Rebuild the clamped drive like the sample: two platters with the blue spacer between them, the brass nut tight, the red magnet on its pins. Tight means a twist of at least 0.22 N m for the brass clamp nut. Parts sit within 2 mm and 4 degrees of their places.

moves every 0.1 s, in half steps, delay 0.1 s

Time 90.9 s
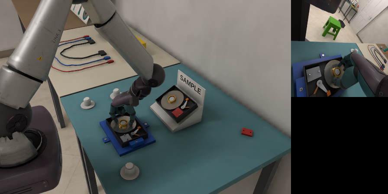C535 R479653433501600500403501523027t515518624i515576625m507544574r490541566l479539560e457529414

R503498497497364501500i499500500e447534570
R503498499497404501500
hold
hold
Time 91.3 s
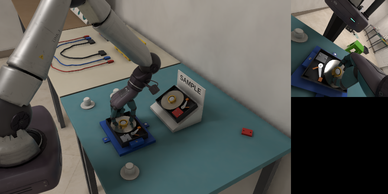C535 R479653432500600500409500458027t515518624i515576625m507544574r490541566l479539560e452534423

hold
R499500497
hold
Rt500505500i500495500
hold
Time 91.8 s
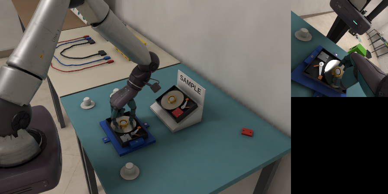C535 R479653432500600499412500453027t515518624i515576625m507544574r490541566l479539560e450535425

Ri501495500
Rt500504500i500495500
Ri500495500
Rt500503500i500501500
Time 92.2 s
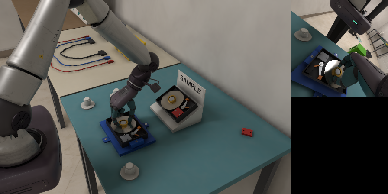C535 R479653432500600499412500453020t515523624i515571625m507544574r490541566l479539560e450535425

Rt500505499i501493499
Rt501514497i502484496m500500497r500500498l500500498
Rt502522493i504474492r500500497
Rt502524493i504474491m500500497l501500497
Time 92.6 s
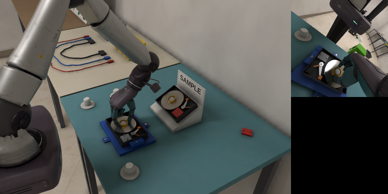C535 R479653432500600499412500453017t515525624i515570626m507544574r490541565l479539559e450535425

R501498498501514498500t503524492i504474491m500500497r500500497
R499500497501554498500i503474491m500500497r500500497l501501498
R501504498503598499500t502516495i502481493m500500497l500500498
R501506498503630499500i502480493m500500497r500500497l500500498
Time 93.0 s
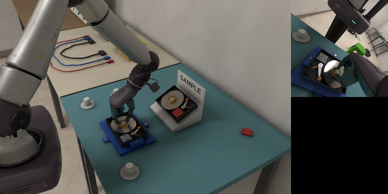C535 R479652432500600499409500459008t515531623i517564624m507544569r490541561l479540556e450534424

R503506499503646499500t503518494m500500497l500500498
R503506499502652501500
R503506499502654501500i503479492m500500497r499501498l500501498
R503506499502656501500
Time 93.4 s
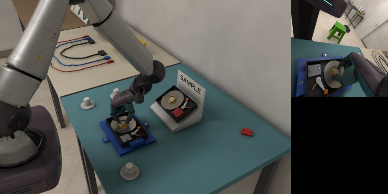C535 R479652432501600500404501528008t515531623i516564624m507544566r491541559l479540554e454531418

R503506497501656498500
R503506497500656500500m500501498r500501499l500501498e469458461
R503506497500654500500
R504506495502648501500
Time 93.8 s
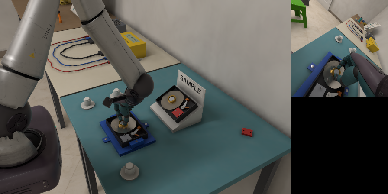C535 R479652433501600500455500589008t516531623i517563624m507544563r490541557l478541552e452524411

R502506494502642501500r500501499e442474496
R501506492502636501500
R499506491500630500500
R498506493500628500500e388506551
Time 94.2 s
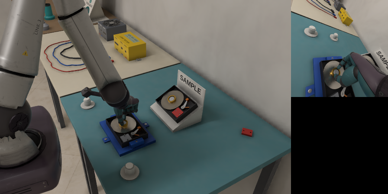C535 R479652433501600500520500598009t516530623i517562624m507545562r490542556l478542551e444519408

R498506493500628500500
R498506493500628500500
R496508492501632498500
R496508492501632498500
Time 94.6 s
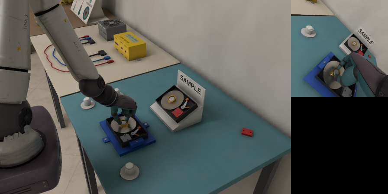C535 R480652433500600499582500557009t516530623i517562624m507545562r490543556l478542551e425519415

R495506496503606499500
R494506500503568499500
R494506500503532499500
hold
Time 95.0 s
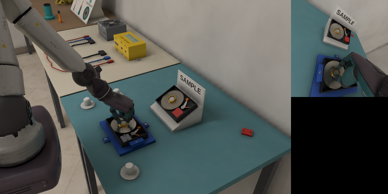C535 R480652432500600499600500502009t513530623i517562624m507545562r490543556l478542551e398532426

hold
hold
R498506495499536502500e449554524
R498506495499570502500e414600539
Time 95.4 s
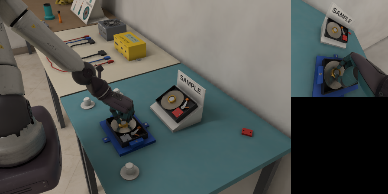C535 R479652433501600500600499497008t512530623i517562624m507545562r490543556l478542551e394534426

R497506497500600500500
R494506498500608500500
R494506500500584500500
hold
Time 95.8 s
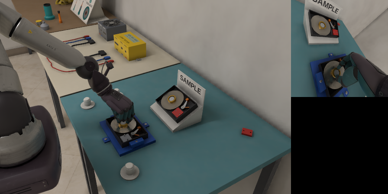C535 R480652432500600500593500464008t511530623i517561624m507545562r490543556l478542551e382550432

hold
R494506498
hold
hold
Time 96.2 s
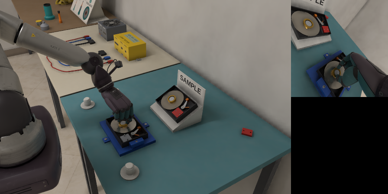C535 R480652432501600500580499439008t509531623i518562624m507545562r490543556l478542551e379557435

R496506499500538500500t508522492i502479491
R496506499502572501500t508524491i502477490
R496506499502602501500i501476490
R498506499502608501500
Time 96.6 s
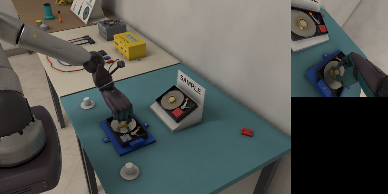C535 R479652432501600500571499429007t509532623i521562624m507545562r490543556l478542551e380560437

R498506499501584503500
hold
hold
hold
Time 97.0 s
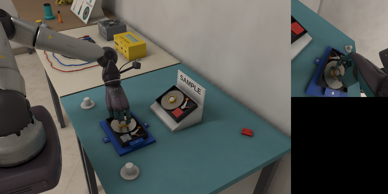C535 R480652432501600499531499405003t502534621i525559624m507545562r490543556l478542551e387566442

Ri494480491
hold
R494506498501508503500
R490506498501538503500i502476489
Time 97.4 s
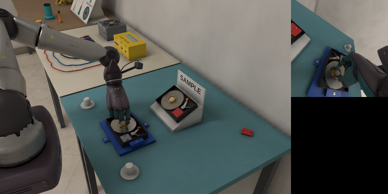C535 R480652432502600499529499404006t503533622i518562625m507545562r490543556l478542551e388566443

R494506500502572501500
R499506502502600501500
R499506502502608501500
R499506504502584501500e573516522
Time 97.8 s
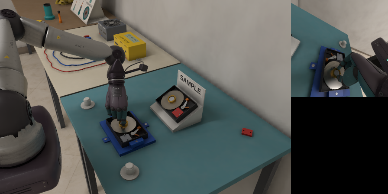C535 R479652432501600499502499400006t504532622i516561624m507545562r490543556l478542551e395568446

hold
hold
hold
hold
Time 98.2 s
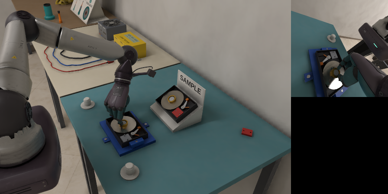C535 R478652432501600498467498406003t503535621i517560624m507545562r490543556l478542551e403569448

hold
R506504502t514517495i503481492m500500501r500500501l500500501
Rt511504499i501494497m500499505r500498503
R506502502t511489503i499509501m499498510r500498505l501498505
R508500501t510483503i498515501m499500508r500498508l501497508
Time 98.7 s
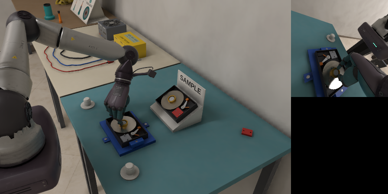C535 R478652432500600498466498406003t503535621i518560624m507545564r490542557l478542551e404569448

R504496499t509483503i498516502m500500506
R501494498t506486501i498512501m500500502r500500504
R498488499t502496500i499503500m500500503r500500502
R499484497t500501500i500499500
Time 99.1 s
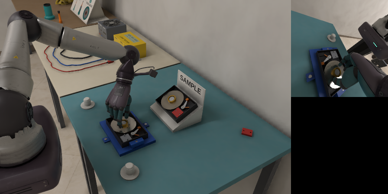C535 R479652432500600499466499406028t515517624i515577625m506544573r490540565l479539559e404569448

R499482497i500498500m500500501
R499482497
R499486497i500499500
hold
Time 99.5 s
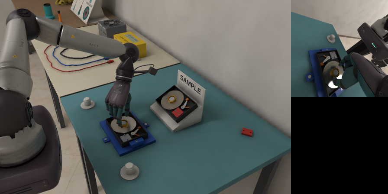C535 R479650432501600499466500406027t515518624i515576625m506544574r490540566l479539559e404568448

hold
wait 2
Rt500499500i500501500
Rt500493501i500509501
Rt500482501i500517501
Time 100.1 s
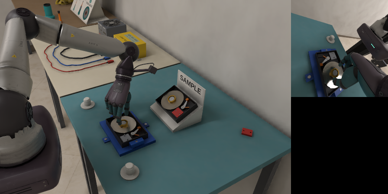C535 R479649432501600499466500406028t515517624i515576625m506544574r490540566l479539559e404567448

Rt500476500i500524499
Rt500477498i501520498
Ri501513497
Ri500505498
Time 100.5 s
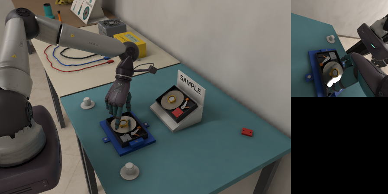C535 R479649432501600499466500406066t515492624i515602625m506544574r490540566l479539559e404567448

hold
hold
R499480497t500506501i500495502
R505462498502496501500t500516501i500482497
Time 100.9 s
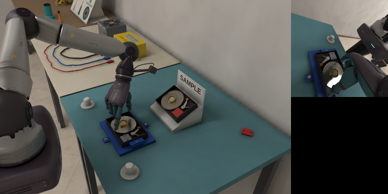C535 R479649432501600499466500406071t515488623i515605623m506544574r490540566l479539559e404567448

R534448495502474501500t500515499i500482496
R569450493500448500500t500512495i500487492
R603464493500422500500t500511488i501488486e518486498
R624478492500406500500t500511484i501490488e525492501
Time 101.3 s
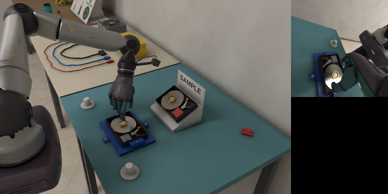C535 R485642432500600500480500402043t516506621i515585618m506544574r490540566l479539559e404563447

R633490491500398500500t500510487i500497492
R638494490498394499500t500505493i500498497
R638498490499394497500t499499501i500498499
R638498490499394497500t500501501i501495499m500500499r500500499
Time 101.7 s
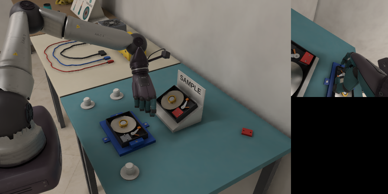C535 R505640431499600500533500405028t516517607i516577608m506544574r490540566l479539559e409561446

R638498490499394497500t500501499i500499500m500500501r500500501
R638498490501392498500i500501500m500500501
R638498488501392498500m500500501r500500501
R638498488501394498500
